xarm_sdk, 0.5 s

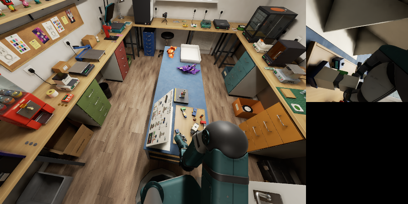R 226 412 900, 67 33 -66, -43 90 0, 13, tips 15 25 124, 15 64 125, 7 44 71. Base. Head 77 55. Camera -44 243 1684, 13 56 -82, 98 -22 0
arm.set_servo_cartesian([226.3, 411.6, 900.2, 179.9, 48.5, -154.3])
arm.set_gripper_position(117)
arm.move_thumb(14.9, 25.5, 124.4)
arm.move_index(15.1, 63.7, 125.3)
arm.move_middle(6.7, 43.6, 71.2)
base.move(0.0, 0.0, 0.0)
head.move(77.3, 55.0)

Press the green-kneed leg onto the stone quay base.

arm.set_servo_cartesian([226.6, 411.4, 900.0, 179.8, 48.4, -154.4])
arm.set_gripper_position(199)
arm.move_thumb(14.8, 17.6, 124.6)
arm.move_index(15.1, 72.9, 125.5)
arm.move_middle(6.6, 43.5, 71.0)
